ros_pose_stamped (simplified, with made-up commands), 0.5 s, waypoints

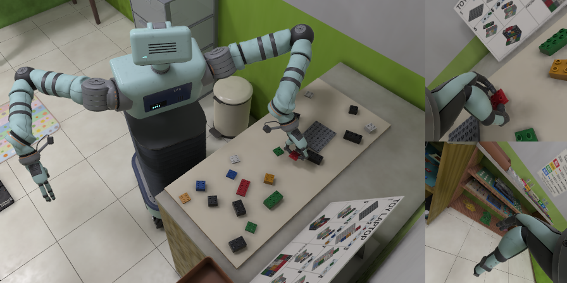R 264 -498 823, 0 0 -100, 100 0 0, 81, tips 13 -10 103, 18 89 104, 3 90 105. L 524 342 868, 8 -4 -100, -90 -43 -6, 16, tips 14 -19 91, 15 -58 92, 6 -37 56. Base. Camera 1049 -216 1892, -55 24 -80, 41 91 0
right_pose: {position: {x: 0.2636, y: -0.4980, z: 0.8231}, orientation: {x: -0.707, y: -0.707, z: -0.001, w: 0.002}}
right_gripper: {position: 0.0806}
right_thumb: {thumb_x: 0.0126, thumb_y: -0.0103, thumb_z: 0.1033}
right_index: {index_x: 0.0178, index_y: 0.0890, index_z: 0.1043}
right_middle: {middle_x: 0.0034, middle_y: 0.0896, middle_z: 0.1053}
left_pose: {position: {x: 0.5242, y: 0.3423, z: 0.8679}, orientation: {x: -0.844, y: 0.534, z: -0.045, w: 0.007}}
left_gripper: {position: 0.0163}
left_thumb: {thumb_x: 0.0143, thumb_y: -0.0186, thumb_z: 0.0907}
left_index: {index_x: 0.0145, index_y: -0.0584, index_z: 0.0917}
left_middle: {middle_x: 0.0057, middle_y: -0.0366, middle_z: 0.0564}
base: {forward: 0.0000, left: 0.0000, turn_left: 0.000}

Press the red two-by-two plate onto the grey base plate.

right_pose: {position: {x: 0.2635, y: -0.4981, z: 0.8231}, orientation: {x: -0.707, y: -0.707, z: 0.000, w: 0.003}}
left_pose: {position: {x: 0.4722, y: 0.5021, z: 0.8653}, orientation: {x: -0.826, y: 0.559, z: -0.074, w: 0.010}}
left_gripper: {position: 0.0014}
left_thumb: {thumb_x: 0.0145, thumb_y: -0.0212, thumb_z: 0.0897}
left_index: {index_x: 0.0150, index_y: -0.0546, index_z: 0.0905}
left_middle: {middle_x: 0.0057, middle_y: -0.0367, middle_z: 0.0563}
base: {forward: 0.0001, left: -0.0002, turn_left: 0.000}
